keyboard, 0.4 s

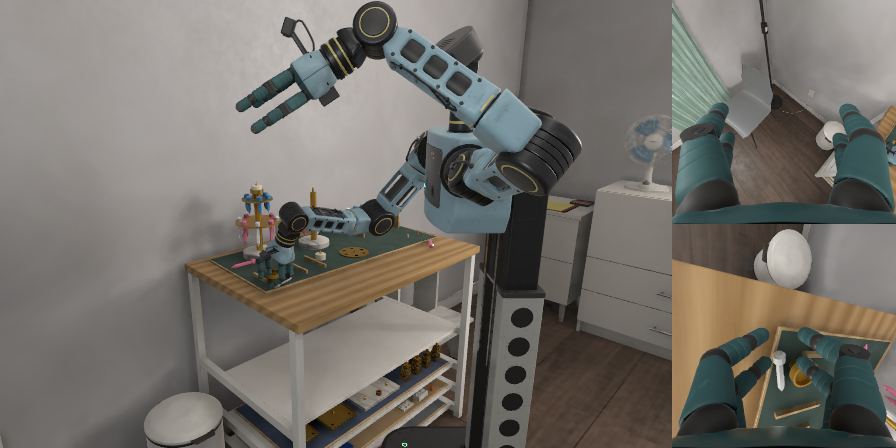R -197 549 1319, -35 91 21, -76 -41 50, 29, tips 18 -23 131, 19 22 131, -19 22 131, -19 -22 131. L -123 39 773, -84 54 1, 1 0 100, 112, tips 19 66 131, 19 -66 131, -19 -66 131, -19 66 131. Base. Camera 606, 0 28 96, 100 0 0

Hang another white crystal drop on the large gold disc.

R> d3 f22 w12 q1 x13 thumb 0 3 -1 index 0 -4 -1 middle 0 -5 -2 ring 0 5 -1
